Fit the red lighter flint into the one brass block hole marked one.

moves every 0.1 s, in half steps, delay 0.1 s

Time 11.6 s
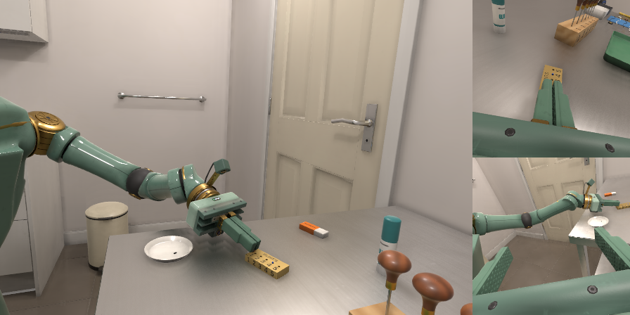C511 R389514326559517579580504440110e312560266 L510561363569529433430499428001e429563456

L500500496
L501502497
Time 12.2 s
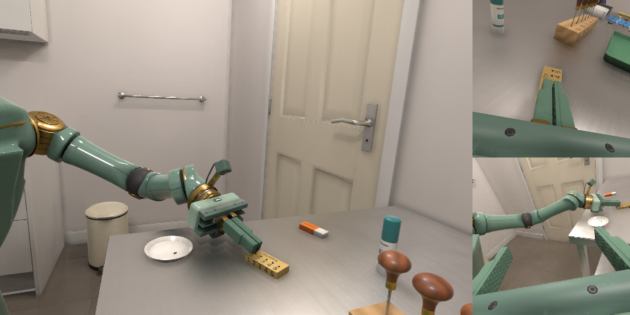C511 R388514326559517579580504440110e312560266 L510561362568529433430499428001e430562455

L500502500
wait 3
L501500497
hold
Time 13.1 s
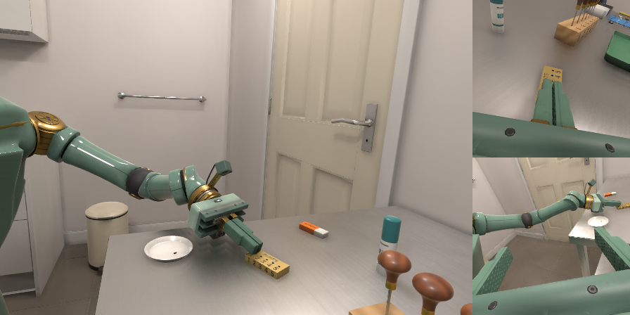C511 R388514326559517579580504440110e312560266 L511561362569529433430499428001e430562454

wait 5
L498500496
hold
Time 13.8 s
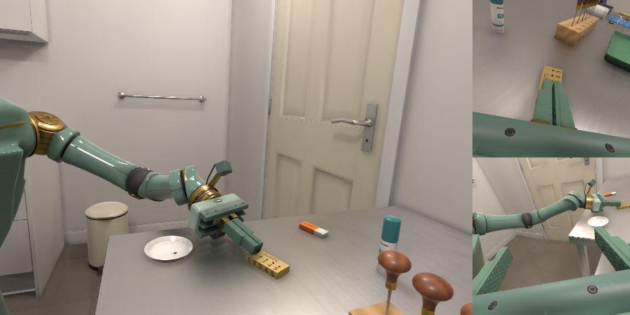C511 R388514326559517579580504440110e312560266 L511561362569529433430499428001e430562454

hold
hold
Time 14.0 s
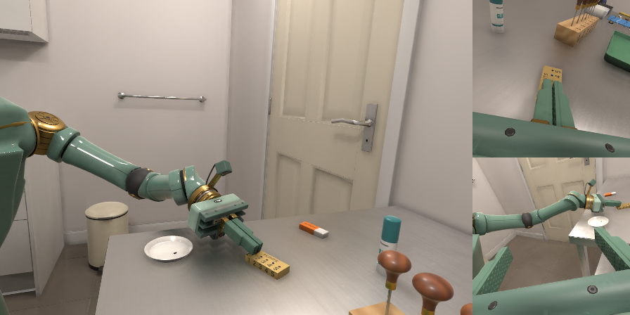C511 R388514326559517579580504440110e312560266 L511561362569529433430499428001e430562454

hold
L497498499500500500510
L497498499500500500508
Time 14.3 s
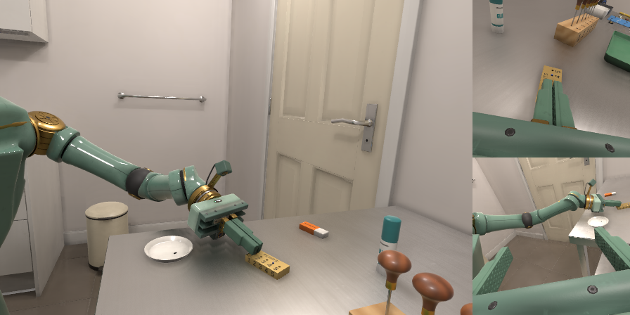C511 R388514326559517579580504440110e312560266 L511561362569529433430499428001e430562454

hold
hold
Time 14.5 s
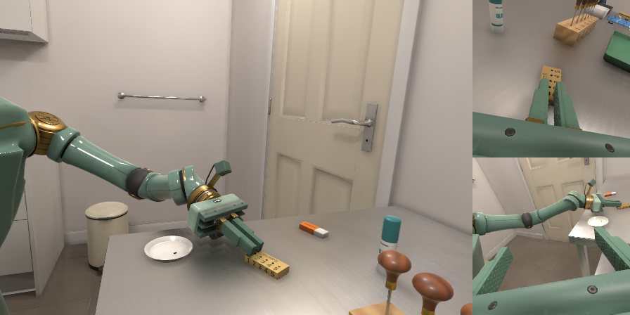C511 R388514326559517579580504440110e312560266 L510561362569529433430499428009e430562454

L500498500500500500505
L503494497
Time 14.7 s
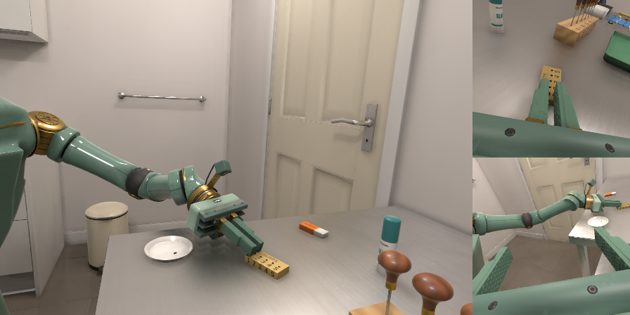C511 R388514326559517579580504440110e312560266 L510561362569529433430499428013e430562454

L505490496
hold
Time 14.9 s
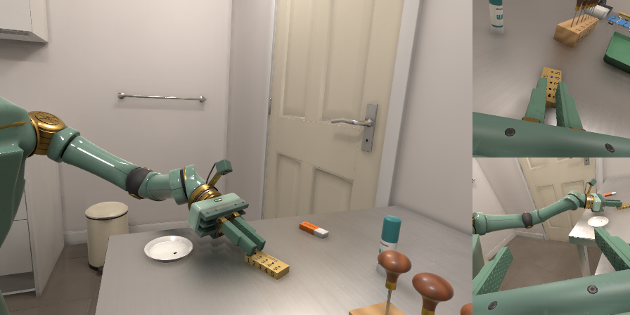C511 R388514326559517579580504440110e312560266 L511561361568529433430499428014e430562454

hold
hold
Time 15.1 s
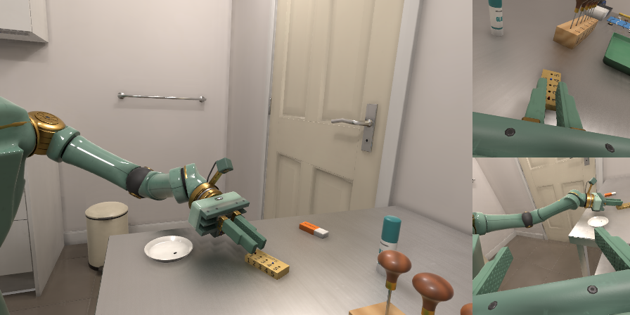C511 R388514326559517579580504440110e312560266 L511560361568529433430499428014e430561453

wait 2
L508498503
L514500507e501498497
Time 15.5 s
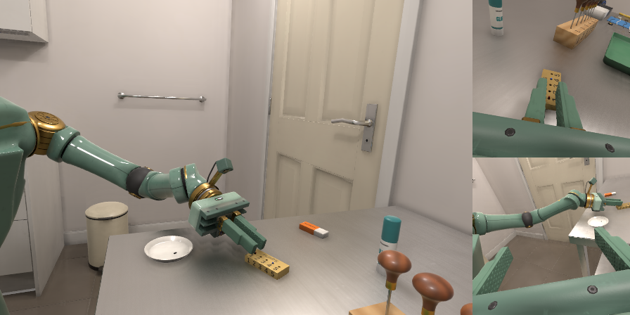C511 R388514326559517579580504440110e312560266 L511560361569529433430499428014e430561453

L509502507
L499504503
